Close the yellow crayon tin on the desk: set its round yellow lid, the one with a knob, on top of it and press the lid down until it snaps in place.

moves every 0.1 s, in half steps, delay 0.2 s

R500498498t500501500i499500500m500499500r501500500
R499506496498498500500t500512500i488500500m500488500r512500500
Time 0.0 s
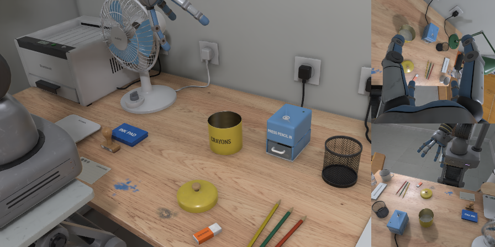C531 R496552443559578519546487412126t500427623i572500623m500572623r428500623e412481395

R498516489494492501500
R496532483489486502500t500511499i490500499m500490499r510500499
R495548476485480503500t500507499i490500499m500490499r510500499
R494562472481474502500t500506500i489500500m500489500r511500500
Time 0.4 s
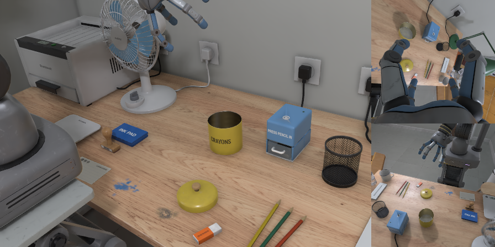C531 R495556442558579519551483416108t500439623i561500624m500560624r440500624e412481395

R493570468479470501500t500505500i488500500m500488500r512500500
R492574465479470503500t500505500i488500500m500488500r512500500
R494574466480470506500t500506500i488500500m500488500r512500500
R495576468480470506500t500508500i488500500m500488500r512500500
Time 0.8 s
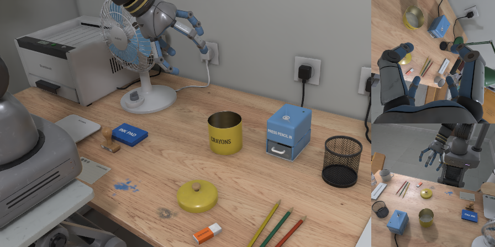C531 R493571435553583518567472432088t500446623i548500623m500548623r452500623e418481398

R495576470482470506500t500509500i488500500m500488500r512500500
R494564474488476505500t500509500i488500500m500488500r512500500
R497548479493482504500t500511500i488500500m500488500r512500500
R497536485495486503500t500512500i495500500m500495500r505500500
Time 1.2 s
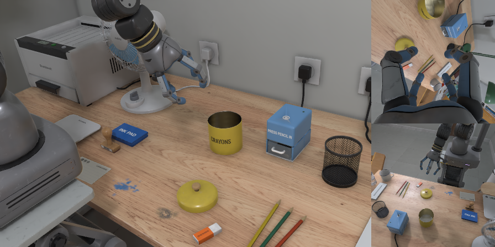C531 R492588429545588518581468451064t500456623i534500623m500534623r466500623e428484401

R497532487495488503500t500512500i495500500m500495500r505500500
R497536485495486505500t500511500i497500500m500497500r503500500
R496552481495480505500t500507498i486500496m500486496r514500496
R497570477495474505500t500504500i498500500m500498500r502500500
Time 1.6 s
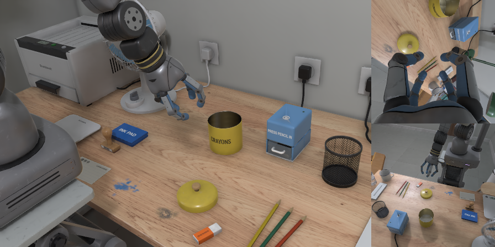C531 R491596426541589519587468462043t500471623i527500623m500527623r473500623e435487403

R498578475497474505500t500509497i487500495m500487495r513500495
R499578477497474503500t500516494i481500490m500481490r519500490
R498578481500472502500t500499501i505500501m500505501r495500501
R500580484502474500500
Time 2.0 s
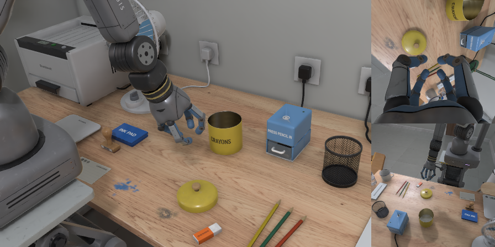C531 R491613422533591524594471481019t500481620i514500619m500514619r486500619e450496403

R503574488502476499500i515500506m500515506r485500506
R503562495503478497500
R502544499503484497500
R500526500503490497500
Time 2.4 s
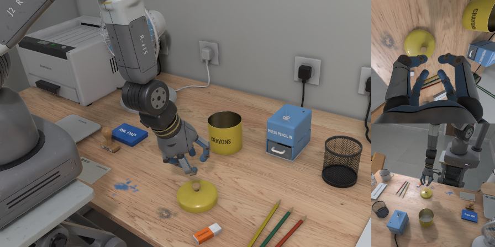C531 R491629420528591531596471498035t500475623i524500623m500524623r476500623e464510400

R500512500
hold
hold
hold
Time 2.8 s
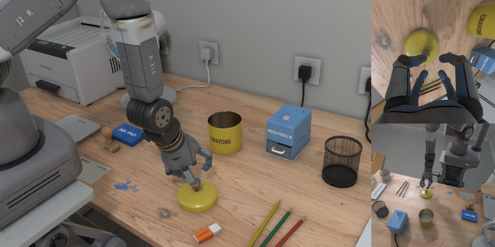C531 R491633420528590533595469502036t500475623i525500623m500525623r475500623e466514400

hold
R499498498500498500500
R499496498
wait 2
R498500500
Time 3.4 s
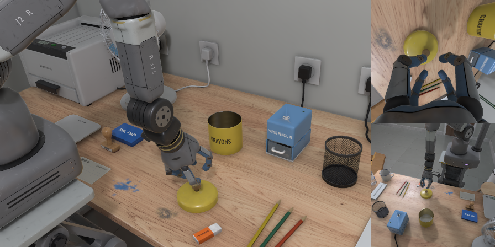C531 R491633420528590534595469503036t500475623i525500623m500525623r475500623e466514400

R498508501
R495518505
R494532507
R494542507499500498500
R497538505
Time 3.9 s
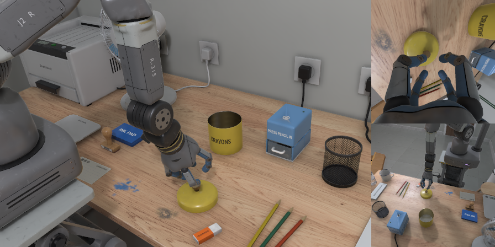C531 R491638421528590534595469503036t500475623i525500623m500525623r475500623e468518401

R498524501
R499512498
hold
hold
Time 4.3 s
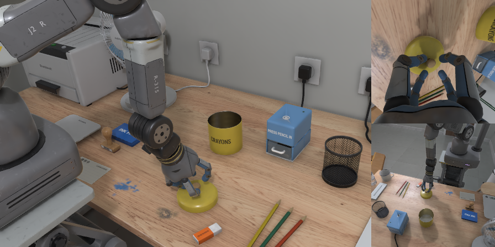C531 R490644422528590533595469504036t500475623i525500623m500525623r475500623e471524403

hold
R500500500t500505500i496500500m500496500r504500500
R500502500
R499504498t500505500i496500500m500496500r504500500
R499504498t500505500i495500500m500495500r505500500
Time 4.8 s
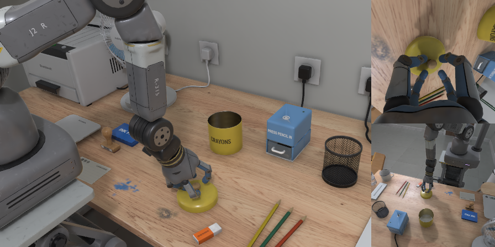C531 R490645422529590533595469503029t500479623i522500623m500522623r478500623e471525403

R500506498t500505500
R500506498t500505500i495500500m500495500r505500500
R500506498t500505500i495500500m500495500r505500500
R500506498t500505500i495500500m500495500r505500500
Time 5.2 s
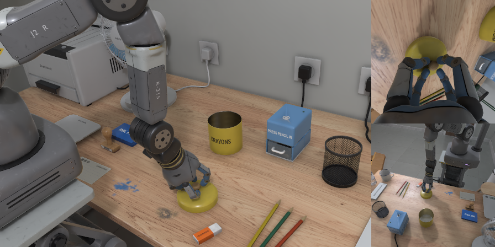C531 R490646422529590533595469503019t500485623i517500623m500517623r483500623e472526402

R502508499t500499500i500500499m500500499r505500500
R504510499i500500499m500500499r505500500
R504510499t500501500i497500499m500496499r501500500
Rt500505499i490500497m500490497r505500497
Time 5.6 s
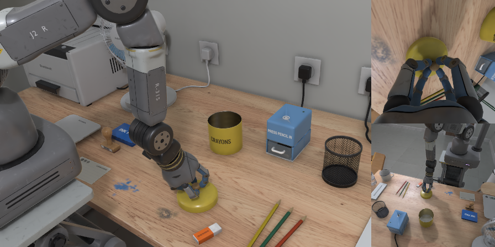C531 R490646422529590533595468503017t500487622i517500623m500518623r487500623e472527402

Rt500509497i484500493m500484493r511500494
Rt500511495i481500490m500481490r514500491
R504506499t500510495r514500492
R504494501
R505476503i482500491m501482491
R505446512500496500500t500507496i484500492m501484492r511500494
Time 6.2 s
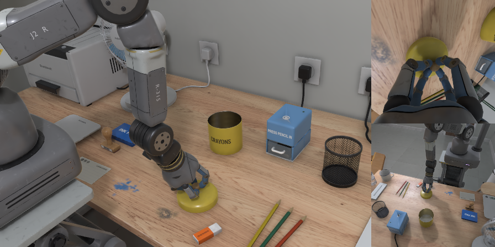C531 R491646422528590533595469503014t500489622i516500623m500516623r488500622e472527402

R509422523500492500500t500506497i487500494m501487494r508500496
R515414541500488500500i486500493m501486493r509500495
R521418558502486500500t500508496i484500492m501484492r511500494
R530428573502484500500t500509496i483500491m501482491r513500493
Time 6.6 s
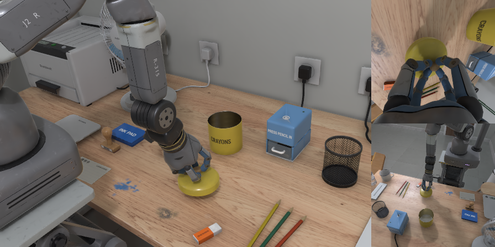C531 R494630429526590535594469510014t500489622i516500623m500516623r488500622e465513405

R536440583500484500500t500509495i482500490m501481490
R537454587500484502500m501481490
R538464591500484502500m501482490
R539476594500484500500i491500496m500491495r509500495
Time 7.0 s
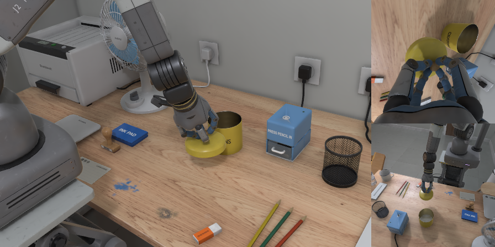C531 R500619445522590537593469520002t500493620i508500619m500508620r493500620e458507412

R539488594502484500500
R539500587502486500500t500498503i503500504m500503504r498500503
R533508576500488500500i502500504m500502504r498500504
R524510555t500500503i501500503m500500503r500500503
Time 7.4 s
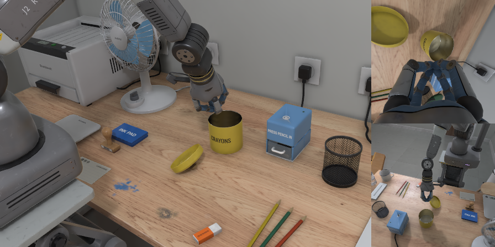C531 R509616465518590540590469530002t500492621i507500620m500508620r493500620e459514421

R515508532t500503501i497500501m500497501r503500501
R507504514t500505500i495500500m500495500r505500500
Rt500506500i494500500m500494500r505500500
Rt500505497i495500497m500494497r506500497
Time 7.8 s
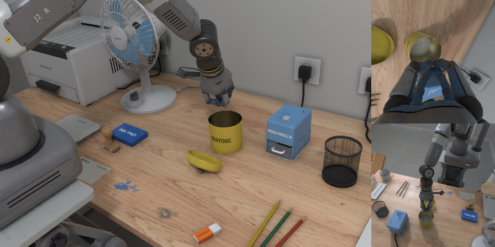C531 R513618474517590540589469533003t500492624i508500624m500509624r492500624e461521425

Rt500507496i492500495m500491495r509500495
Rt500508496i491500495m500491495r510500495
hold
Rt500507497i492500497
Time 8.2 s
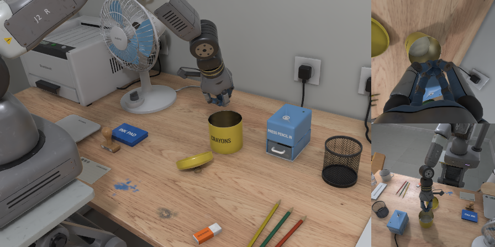C531 R513619474517590540589469533000t500493624i507500624m500507624r493500624e461521425

hold
R497494495500496500500t500503497i496500497m500495497r505500496
R494490490500492500500t500492499i507500499m500507499r493500499
R489490479500486500500t500481500i519500499m500518499r481500499
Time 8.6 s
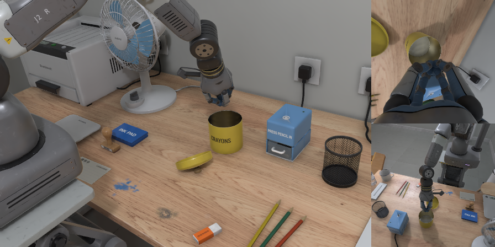C531 R513618474516590541589469534001t500493625i507500624m500507624r493500625e461520425

R484494465500476500500t500480499i521500499m500521499r478500499
R476498455500470500500t500485499i517500500r483500500
R473502448498466500500i509500500m500509500
R472506446498464500500
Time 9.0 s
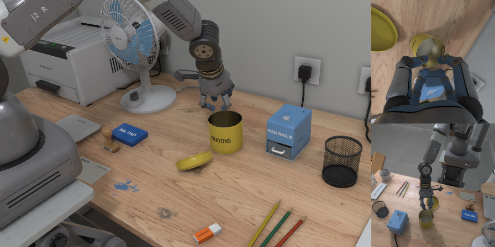C531 R509617468510590542582469548038t500474623i525500623m500525623r475500623e461517421

R470510446498462501500r499500500
R472512446498462501500
R473514448500464500500
R471520448500462500500
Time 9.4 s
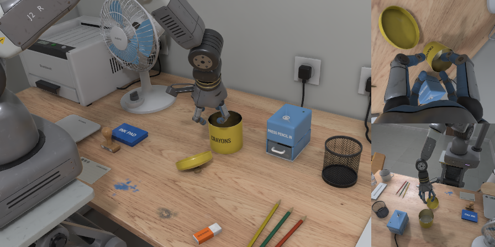C531 R503620456498591542566470569044t500471623i529500623m500528623r472500623e463516415

R473524450498462500500
R476528455498466501500
R480530462498470501500
R486532474498480500500
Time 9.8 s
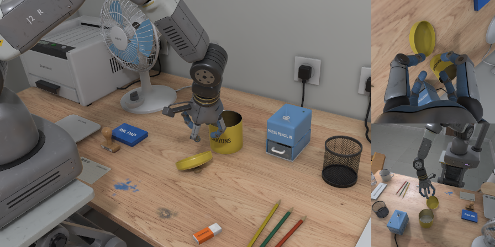C531 R497625446486591539544470585044t500471623i529500623m500528623r472500623e466518411

R492530484500492500500
R494530490500498500500
R497530495
R498530500
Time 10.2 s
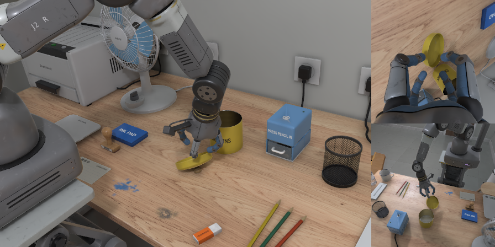C531 R495632442482591537536471589044t500471623i529500623m500528623r472500623e469523410

R500528500
R500524498
R499522498
R499520498
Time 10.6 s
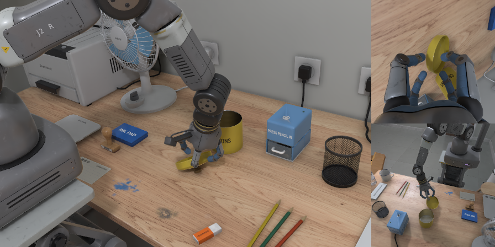C531 R495639442482591537536471589044t500471623i529500623m500528623r472500623e471529410

R500518498
R500514498
R498510500
R498506500
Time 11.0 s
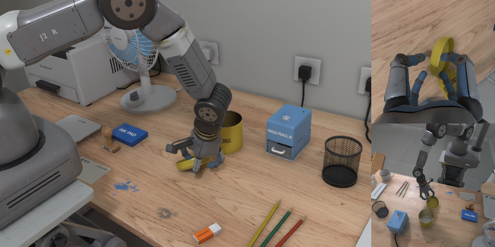C531 R495644441482591537536471589044t500471623i529500623m500528623r472500623e472533411

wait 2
Rt500501500i499500500m500499500r502500500
Rt500504500i495500500m500495500r505500500
Rr505500500
Rt500504500i495500500m500495500r505500500
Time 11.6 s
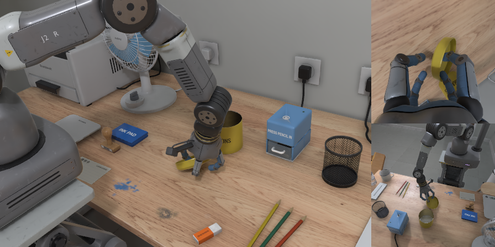C531 R495645441482591537536471589043t500472623i528500623m500528623r472500623e472533411

Rt500504500i495500500m500495500r506500500
Rt500504500i495500500m500495500r505500500
Rt500504500i495500500m500495500r506500500
Rt500504500i495500500m500495500r506500500
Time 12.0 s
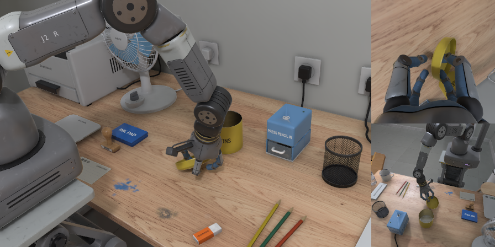C531 R495645442482591537536471589032t500477623i522500623m500522623r479500623e472533411

Rt500504500i495500500m500495500r506500500
Rt500504500i495500500m500495500r506500500
Rt500504500i495500500m500495500r506500499
Rt500504500i495500500m500495500r506500499
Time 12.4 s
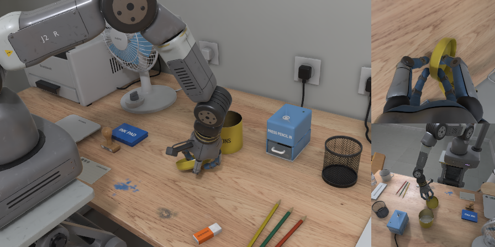C531 R495645442482591537536471589021t500482623i517500623m500517623r485500624e472533411

Rt500504500i499500499m500500499r501500499
Rt500505500m500500499
Rt500503498i492500496m500492496r508500496
Rt500506496i486500494m500486494r514500493
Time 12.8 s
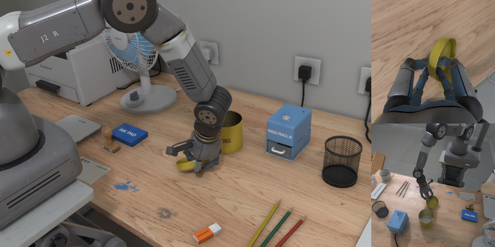C531 R495644442482591537536471589016t500486624i515500623m500516623r486500624e472533411

Rt500510493i481500490m500480490r519500489
Rt500510494
Rr518500490
hold
R501500496
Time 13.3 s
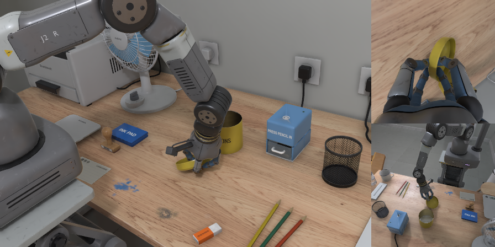C531 R495644442482591538536471588014t500487622i514500623m500515623r488500623e472533411

hold
hold
hold
R495486495
R492470492
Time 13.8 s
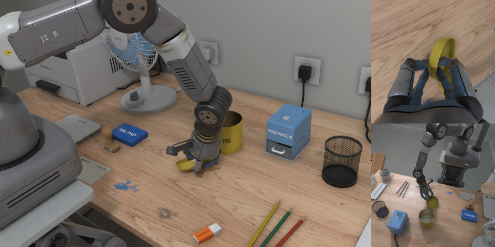C531 R495644442482591538536471588014t500487622i514500623m500514623r488500623e472533411

R489450487t500507497i487500494m500486493r515500492
R485436486t500505497i492500496m500491495r512500493
R486444490t500506497i494500497m500493496
R489462493r514499493
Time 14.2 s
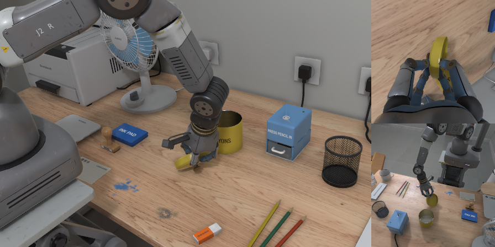C531 R493635440482591537536471588009t500487622i509500622m500510622r488500623e469524409

R495478495m499493497r514499493
R499490498i495499498m499493497r514499493
Ri495499498m499493497r514499493
Ri495499498m498493497r514499493
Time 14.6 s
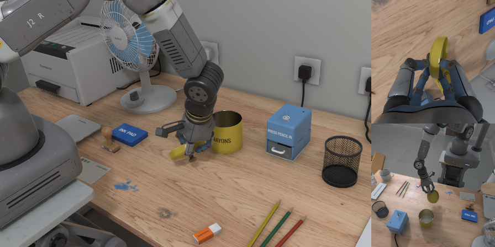C531 R491630439482591537536471589010t500487622i509500622m500510622r488500623e467519408

Ri495498497m498493496r514498492
Ri495498497m498493496r514498492
Ri495498497m498494496r514498492
R499496498499498496500t500507496i495498498m498494497r514498492
R499492498496496491500i495498498m497494497r514498492
R498488500492492484500i496498498m497494497r515498492
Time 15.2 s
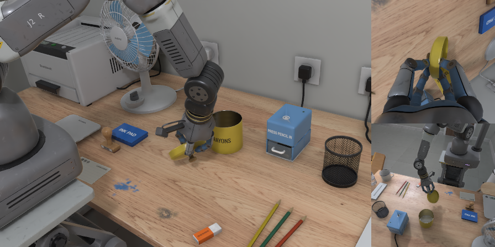C531 R491629439483592537535471589010t500487622i510500621m500510622r489500623e467519409

R498486500489488477500i496497498m497494497r515498491
R498486500488484474500i496497498m497494497r515497491
R500486500486484472500t499508496i496497499m497495498r515497492
R504486499487484470500t499508496i496497499m497495498r514497492
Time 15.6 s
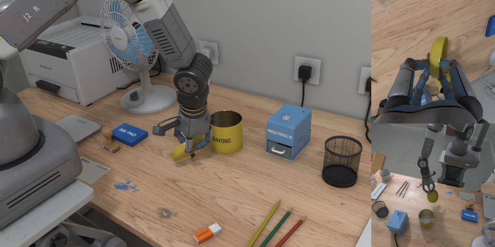C531 R492627439495596529523473594010t500487622i510500622m500510622r489500623e463513411

R506486499487484470500t499508496i496497499m497495498r515497492
R506490499486484472500t499508496i497497499m497495498r516497491
R507494497486484474500t499508496i497497499m497495498r516497491
R509496498486482474500i497497499m496495498r516497491
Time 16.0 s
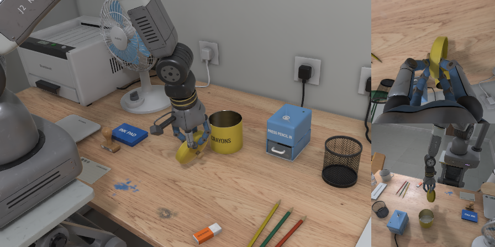C531 R494625439516597518504481598009t500488622i510500622m500511622r489500623e458508415

R511498498488484472500t499508495i497497498m496495498r516497490
R509500498486484474500t499508495i497496499m496496498r516497491
R507504496483484475500t499508495i497496499m496496498r516497491
R507506497483484475500t499508495i497496499m496496498r516497491
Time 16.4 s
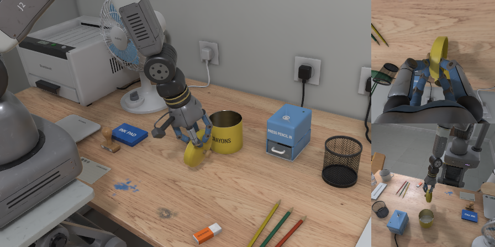C531 R496625439531594512491491599009t500488622i510500622m500511622r489500623e455508419

R506508499485482476500t499508496i497496499m496496498r516497491
R507508497485482478500i497496498m496496498r516497490
R505508497485482478500t499508496i497496499m496496498r516497490
R502510499483482475500t499508495i497496499m496496498r516497490
